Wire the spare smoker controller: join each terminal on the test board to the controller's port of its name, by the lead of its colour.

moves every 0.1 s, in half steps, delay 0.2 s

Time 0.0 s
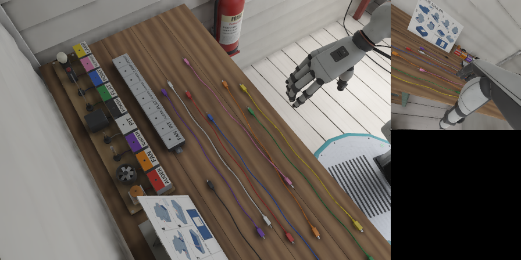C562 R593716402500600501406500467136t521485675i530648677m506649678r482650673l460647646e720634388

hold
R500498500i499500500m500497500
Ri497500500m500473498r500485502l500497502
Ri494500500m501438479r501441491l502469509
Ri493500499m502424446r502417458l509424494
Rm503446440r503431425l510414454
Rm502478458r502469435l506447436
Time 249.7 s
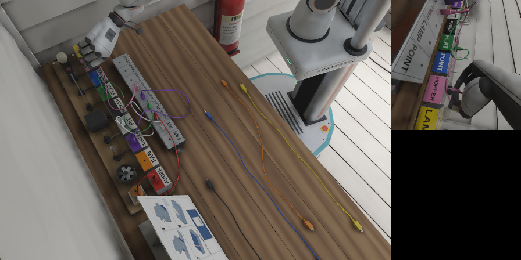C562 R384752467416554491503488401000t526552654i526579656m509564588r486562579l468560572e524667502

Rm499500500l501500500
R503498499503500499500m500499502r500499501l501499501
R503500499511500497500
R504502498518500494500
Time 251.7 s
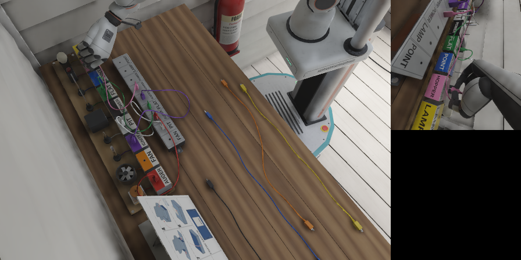C562 R385752467419559499503503400000t526552654i526579656m509564589r485561579l468560572e526664500

Ri502490495m500500499r500501499l501500500
Rm500499502
R500498500501500503500t501511495r500499501
R500502500504500509500
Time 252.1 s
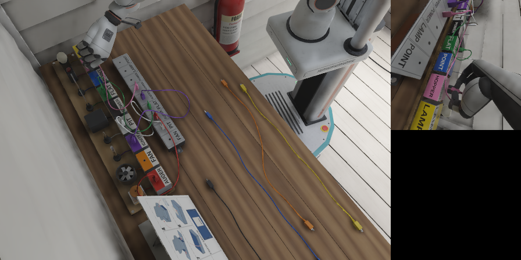C562 R385752467419559499503503400000t526552654i526579656m509565586r486562578l468560571e526664500

R501508498505500515500
R503510499505500515500
R502510501504500512500
R503506502
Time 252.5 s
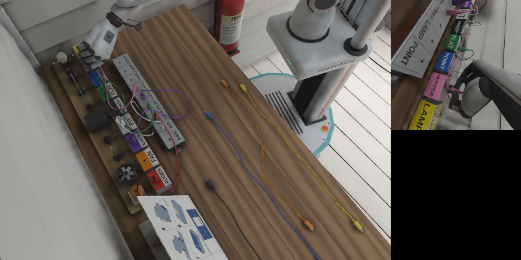C562 R384753467415553501503506400000t525552654i526579656m509564588r486561579l468560571e526664499

R503504502
Rt502513493i502487493m500500501l501500501
Rt502516492i503485491
Rt503518490i504482489
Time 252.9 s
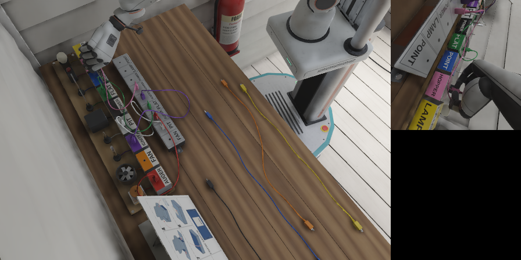C562 R384754467413550501503507400000t525552654i526579656m509564588r486561579l468560571e526664499

Rt503521489i504480488
Rt503524486i505477485
R502502501
R502504501
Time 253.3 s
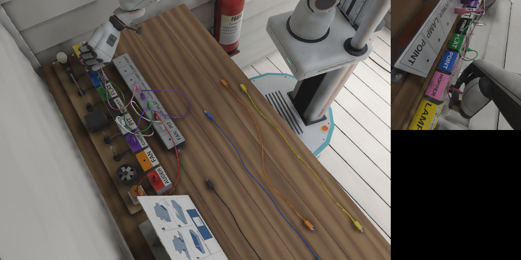C562 R384754467413550501503507400000t525552654i526579656m509564589r486561579l469560572e526664499

R503506502
R503506502
hold
hold
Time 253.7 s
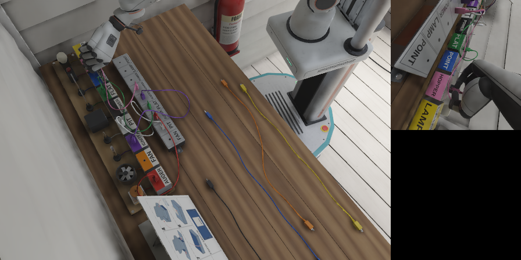C562 R384754467413550501503507400000t525552654i526579656m509564589r486561579l469560572e526664499

R503498502
R503490502
R502484501
R502480501
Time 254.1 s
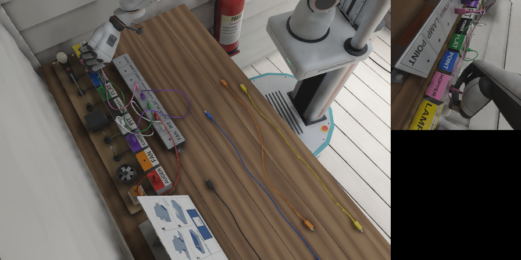C562 R384754467413550501503507400000t525552654i526579656m509564589r486561579l469560572e526664499

R502486501t503523487i504478486
Rt502519490i503482489m500500498r500501499l500500499
Rt502514493i502486492m500501497r499502498l500501498
Rt502510495i500489494r499501498
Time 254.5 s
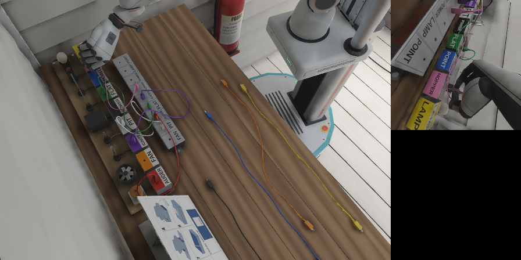C562 R384752467413550501503508400000t525552654i529579657m509564589r486561579l469560572e526662499

Rm500500501r499500500l501500500
Rr500499501l501499501
hold
R502494501
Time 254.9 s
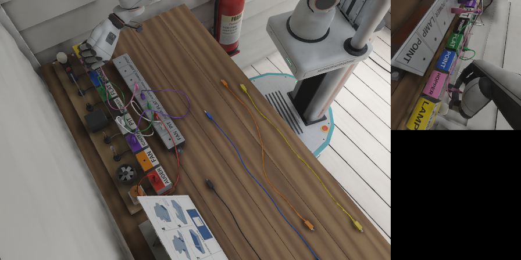C562 R384752467413550501503507400000t525552654i527579656m509565588r485562578l468560571e526662499

R502486501
R503480499
R503480499
R503486499
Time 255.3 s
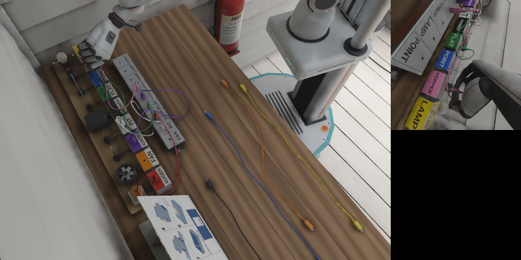C562 R384749467413550501503507400000t525552654i527579656m509565588r485561579l468560571e527661499

hold
hold
hold
hold
hold
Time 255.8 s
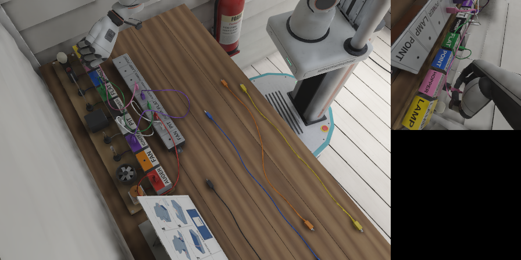C562 R384748467413550501503507400000t525552654i527579656m509565588r485561579l468560571e527660499

R502504501494500501500
R503510502487500502500
R503516502483500501500t502512494m500499501l501500501
R503516502483498504500t502511495i501490494
R502510501491498504500t503513494i502487493
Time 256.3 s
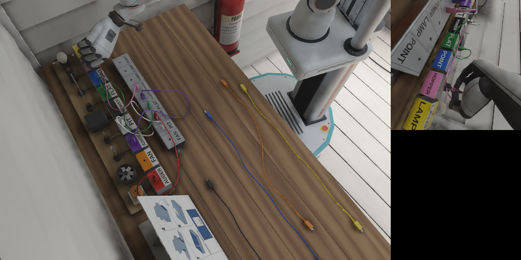C562 R384751467413549496503498400000t525552654i527579656m509564589r485561579l468560572e526663500

R501504503497500501500t502512495i501488494
R502500501i501489494
Rt502511495i501490494
hold
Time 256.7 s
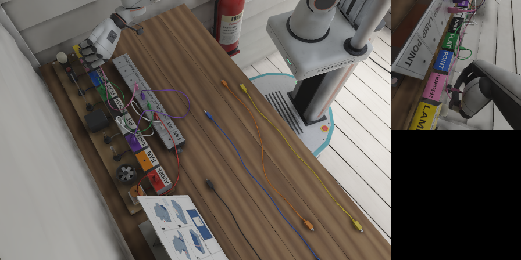C562 R384752467413548495503495400000t525552654i526579656m509564589r485561579l468560572e525665501

hold
R502502501
R502508501
R502512501
R502512501
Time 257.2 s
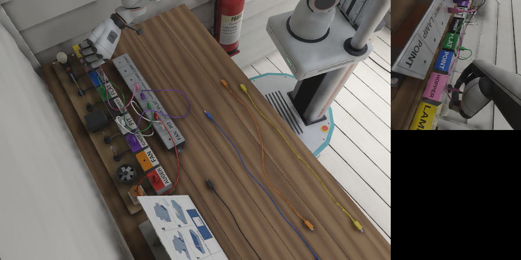C562 R384753467413548495503495400000t525552654i526579656m509564589r485561579l468560572e525666501

R503510502
R504508500t501514494i503486493
R503508499t502517492i504483491
Rt502519491i504481490
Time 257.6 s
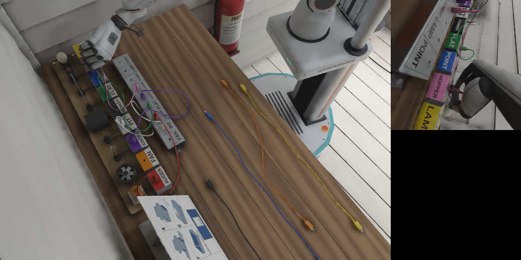C562 R384754467412548495503495400000t525552654i526579656m509564589r485561579l468560572e525667501

Rt502521489i499479487
Rt504523488i496478486
Rt507525487i504474483
R501498503
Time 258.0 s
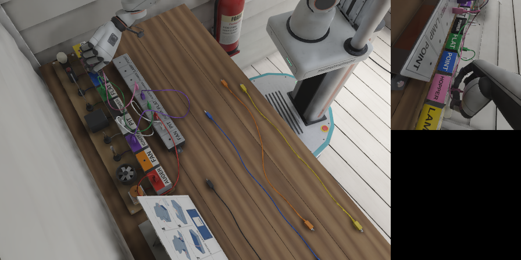C562 R384756467413549495503495400000t521553654i527580657m509564589r485561579l468560572e524667501

R501502503499500502500t507525486
R501508503497500501500
hold
hold
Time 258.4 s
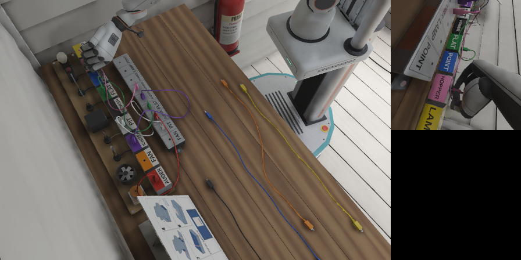C562 R384756467413548494503494400000t521553654i526580657m509564589r485561579l468560572e524668502

hold
R502504501t506523488i505476485m500500501r500499501l501499501
Rt505512494i503488492m500499507r500498506l501498505
R503502499t504498499i500502498m500498512r500497511l501497509
R503498499t503493500i498507499m499501511r500497511l501498507
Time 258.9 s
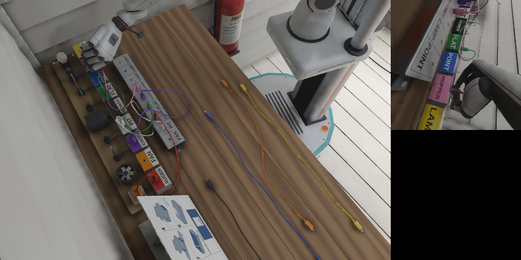C562 R384756467413548494503494400000t521553654i526580657m509563591r486560581l469558573e524668502

R498488499500500496500t503492501i498508500m499500509
R494474499501500491500i498506500m500499505r500499504l501500502
R494468499501498491500t500498501i500502500m500499502l500500502
R495472497499500490500i500499500m500500501r500500502l500500502
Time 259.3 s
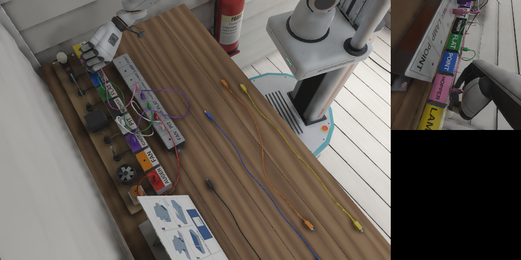C562 R384754467414551494503494400008t525546654i525588656m509562604r486557592l469556581e524667501

R498482499500500493500t500501500l500500502
hold
R502498501
Rl501499501
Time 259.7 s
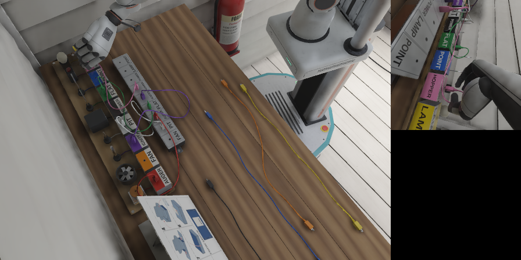C562 R383750467417556494503494400008t525546655i525588656m509562605r486557594l469556583e525667501

Rt500502500i500497500
Rt500504500i501495500
Rt500504500
Rt500504500i501495500
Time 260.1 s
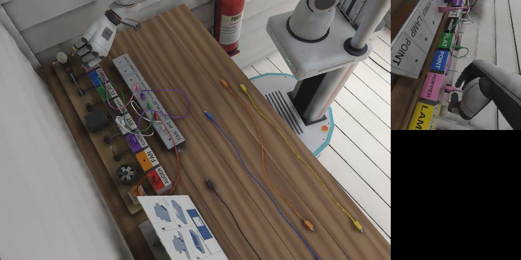C562 R383751467417556494503494400005t525548655i525585657m509562605r486557594l470555584e525667501

Ri500495500
Rt500503500i500495500
Rt499503500i500495500
Rt500504500i501495500
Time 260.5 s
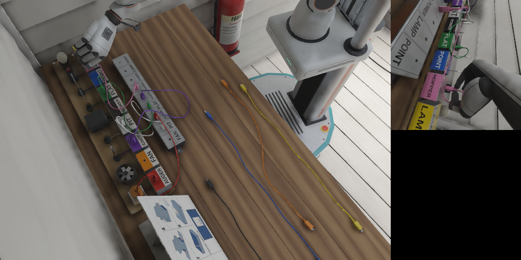C562 R383751467417556494503494400000t525551655i526580657m509562605r486557594l470555584e525667501

Rt500499500i500498500
Rt501506496i501493495m500500498r500500498l500500498
Rt502513492i502487491m500499495r500500496l501500496
Rt503519490i504483489r500500496l501501496
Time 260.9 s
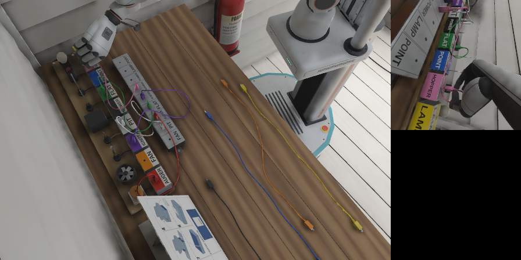C562 R383750467417556494503494400000t524552655i526577658m509562605r486557594l470555584e525667501

Rt503518491i504483490m500500495r500500496l501501496
Rt503519491i504482490m500500495r500500496l501501496
Rt503521490i504480488r500501496
Rt504523488i505478486m500500496r500501496l500501497
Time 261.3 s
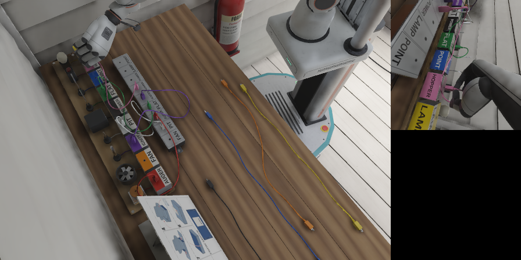C562 R383750467417556494503494400000t524556653i527575655m509562599r486557589l470556579e525667501

Rt504523487m500500496r500501496l500501497
Ri505477485m500500496r500501496l500501497
R504506500m500501496r500501496l500501497
R504512500
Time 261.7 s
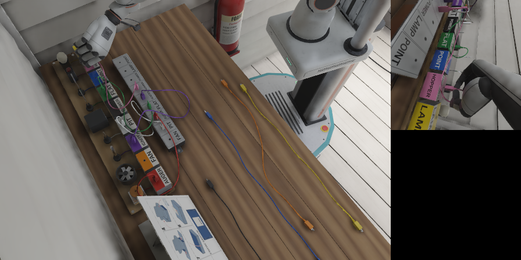C562 R383750467417556494503494400000t524557653i527575655m509562593r486558583l470558575e525667501

R504518500m500502498r499502498l500501499
R504524500
R504530500
R504534500m500501499r500502499
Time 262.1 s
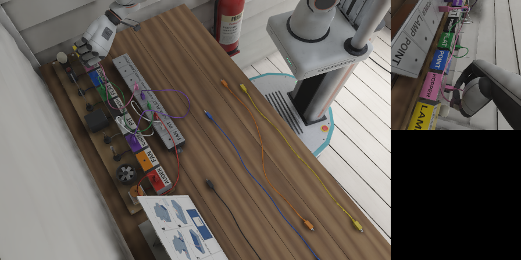C562 R382750467417555494503494400000t524557653i527575655m509564590r486559580l469559573e524667501

R506538501
R508538502
R511542502
R509548501
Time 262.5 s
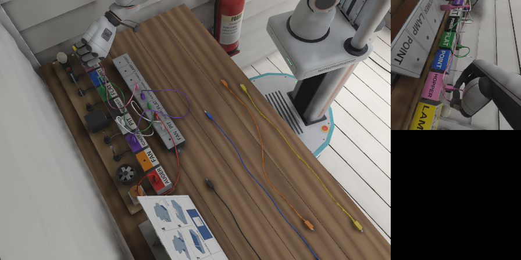C562 R382752467417555494503493400000t524557653i527575655m509564589r486561580l469559573e524669501

R509548501
hold
hold
R511536502t504520490i504480488m500499501r500500501
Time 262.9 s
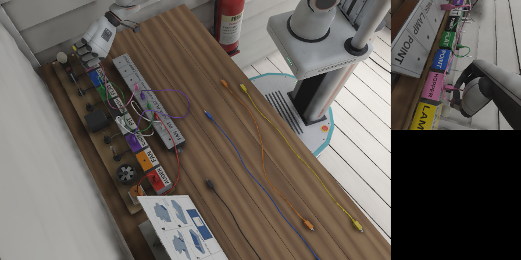C562 R382752467417555494503493400000t523557652i527575655m509565589r486561580l469559573e523670501

R511526502503500499500t503507496i502493495m500497505r500498506l501498505
R509514501t502493501i499508500m500499509r500496512l501497510
R509504501t501488503i498513502m500499509r500498507l501498506
R509498501t501487503i497514502l500499503
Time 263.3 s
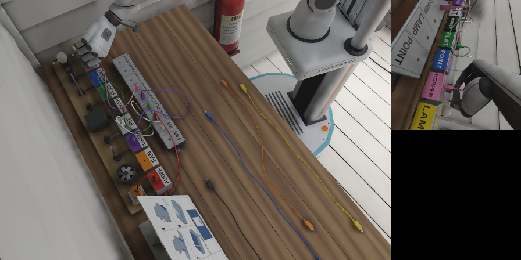C562 R382753467418556494503494400000t524553653i526579655m509562596r486558589l470556580e524669501

R504486500t501490502m499500503r500500503l500500502
R513482501t500497500i500502500m499500503r500499504
R528480501t500501500m500500503r500500503l501500503
R544458494500502500500i500498500m500500503r500500502
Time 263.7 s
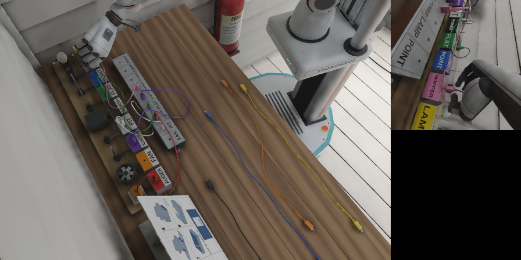C562 R385751467417556494503494400013t525542655i525590657m509562601r486557592l469556583e525666501

R555438482500506500500t500502500m500500503
R560434459498510499500m500500503l500499501
R563446440499514497500
R568464424499518497500
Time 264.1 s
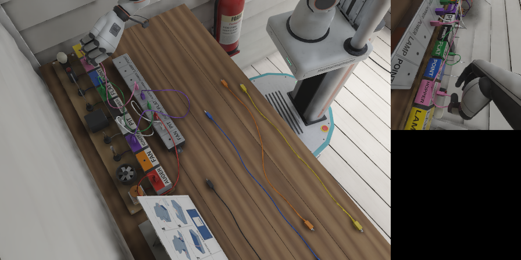C562 R396739462417555498497493400010t525545655i525589657m509562604r486557594l470555584e534649499

R572482420499518497500
R575494419499518497500
R577496421499516497500
R572498425499516497500
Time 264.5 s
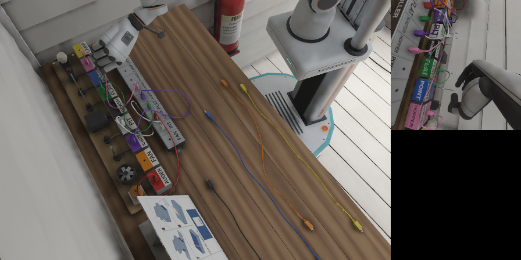C562 R410735447418557508485492402010t525545655i525589657m509562605r486557594l470555585e546636489

R566498430498516499500
R565500432498514499500
R562498437500514500500
R557498441500514500500
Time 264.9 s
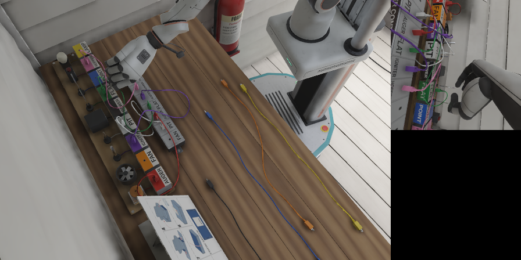C562 R426735429420558518472491404009t525545655i525589657m509562605r486557594l470555585e555630480

R558498440499514497500
R558498440499514497500
R559496438498514499500
R561498434498514499500
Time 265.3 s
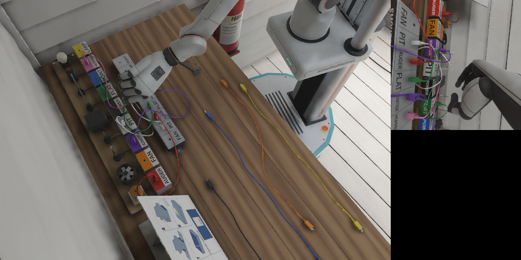C562 R439735415423559526462490408009t525545655i525589657m509562605r486557594l470555585e562627473

R565498432498516499500
R569498430498516499500
R571500426498516499500
R572500425498518499500
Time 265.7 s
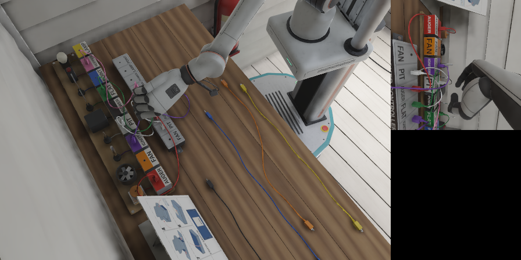C562 R454735400427560533452489413009t525545655i525589657m509562605r486557594l470555585e569627464

R573498423499518497500
R575498424499518497500
R575498424498518499500
R574500426498518499500
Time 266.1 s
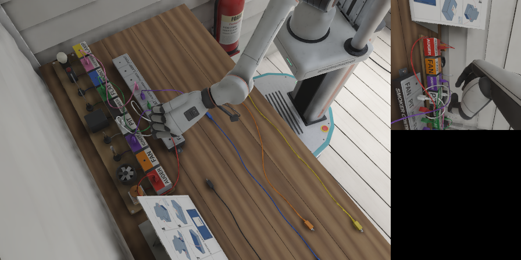C562 R470735382433562542440489421009t525545655i525589657m509562605r486557594l470555585e575631453

R572500425499518497500
R573504423499518497500
R571512426498516499500
R569526430498516499500
